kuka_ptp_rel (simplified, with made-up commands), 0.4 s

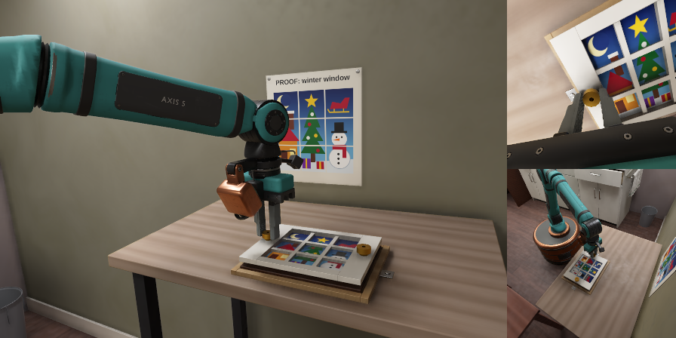R joints 33 22 82 0 75 165, 746 -438 51, 0 0 -100, -31 -95 0, 25. Camera 93 -699 326, 90 39 -20, 39 -92 -6

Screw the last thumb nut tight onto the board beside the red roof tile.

PTP_REL {A1 -0.03, A2 0.03, A3 -0.03, A4 0.00, A5 0.01, A6 0.35}
GRIP(34.6)
